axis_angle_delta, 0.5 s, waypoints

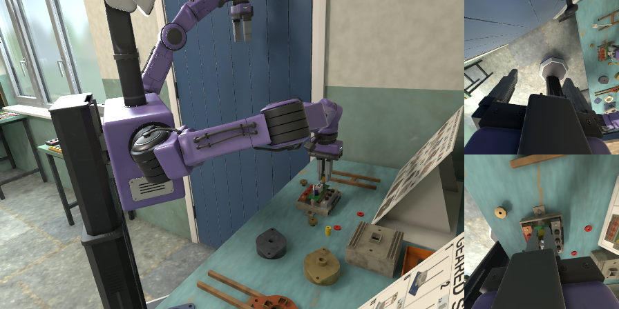R 578 -164 77, 0 0 -100, 57 -82 0, 13. L 509 300 503, 0 0 -100, 0 -100 0, 94. Base. Camera 25 -925 543, 29 88 -37, 94 -34 -8

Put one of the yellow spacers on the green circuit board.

right position: 0.0 0.0 -1.3; gripper: 0.0
left position: 0.0 0.0 0.0
base: 0.0 0.0 0.0
